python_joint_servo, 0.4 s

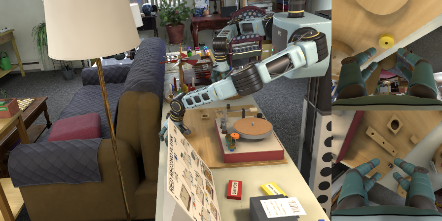R joints 74 65 -86 134 -102 87 -61, 342 -201 182, 0 0 -100, 64 -77 0, 28, tips 19 -22 131, 19 23 131, -19 22 131, -19 -22 131. L joints 76 24 -105 59 -86 42 78, 624 115 60, 28 -29 -92, 71 70 0, 44, tips 18 30 131, 19 -30 131, -19 -30 131, -19 30 131. Torso joints 753. Base. Camera 555 1353 772, 6 -91 -42, -100 -2 -10
right.servo_j([1.285, 1.142, -1.494, 2.345, -1.783, 1.522, -1.058])
right.gripper.move(0.028)
right.move_thumb(0.019, -0.022, 0.131)
right.move_index(0.019, 0.023, 0.131)
right.move_middle(-0.019, 0.022, 0.131)
right.move_ring(-0.019, -0.022, 0.131)
left.servo_j([1.321, 0.417, -1.831, 1.027, -1.498, 0.735, 1.367])
left.gripper.move(0.044)
left.move_thumb(0.018, 0.030, 0.131)
left.move_index(0.019, -0.030, 0.131)
left.move_middle(-0.019, -0.030, 0.131)
left.move_ring(-0.019, 0.030, 0.131)
torso.move(0.753)
base.move(0.000, 0.000, 0.000)

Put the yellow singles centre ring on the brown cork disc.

right.move_index(0.019, 0.022, 0.131)
left.servo_j([1.262, 0.380, -1.826, 0.953, -1.494, 0.689, 1.334])
left.gripper.move(0.036)
left.move_thumb(0.018, 0.026, 0.131)
left.move_index(0.019, -0.023, 0.130)
left.move_middle(-0.019, -0.023, 0.130)
left.move_ring(-0.019, 0.023, 0.130)
